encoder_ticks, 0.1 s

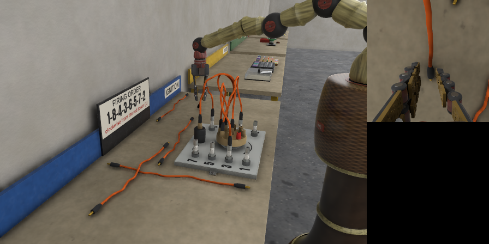R joints 39 65 39 8 4 72 -136, 657 -485 76, -2 11 -99, 100 10 -1, 27. Torso joints 397. Base. Camera 787 1130 572, -2 -93 -37, -100 2 1
2494,2791,2492,2137,2095,2871,498,27,397,0,0,2048

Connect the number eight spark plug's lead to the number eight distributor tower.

2490,2833,2467,2132,2094,2854,490,27,397,0,0,2048
